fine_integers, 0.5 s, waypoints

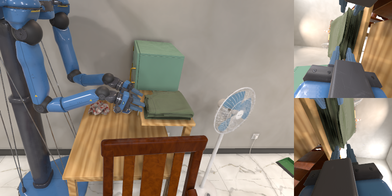R 606 -229 403, 94 1 -34, 34 0 94, 24. L 605 -106 401, 88 -34 -33, -35 0 -94, 24. Base. Camera 496 -1095 932, 14 87 -47, 99 -10 10
60599,-22940,40337,14590,14720,10307,2417,60518,-10572,40087,-13450,17039,-13201,2391,0,0,0

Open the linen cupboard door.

53621,-23636,42199,15503,15664,9448,2817,53592,-8211,42080,-14555,17851,-12601,2891,18,0,0
